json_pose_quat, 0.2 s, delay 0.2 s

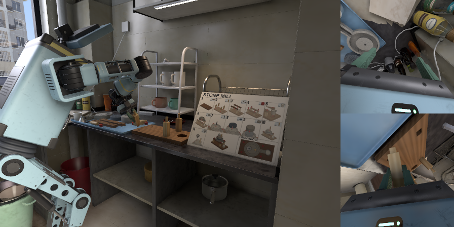R 449 -174 88, 23 -66 -72, 91 -13 41, 27. L 462 529 280, 39 14 -91, 57 74 36, 110. Base. Camera -278 -1169 363, 71 68 -19, 70 -72 1
{"right": {"position": [0.449, -0.174, 0.088], "rotation": [0.358, 0.742, 0.556, -0.113], "gripper": 0.027}, "left": {"position": [0.462, 0.529, 0.280], "rotation": [0.165, 0.332, 0.919, 0.136], "gripper": 0.110}, "base": [0.000, 0.000, 0.000]}

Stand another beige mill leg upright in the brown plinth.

{"right": {"position": [0.449, -0.188, 0.091], "rotation": [0.377, 0.656, 0.615, -0.222], "gripper": 0.000}}
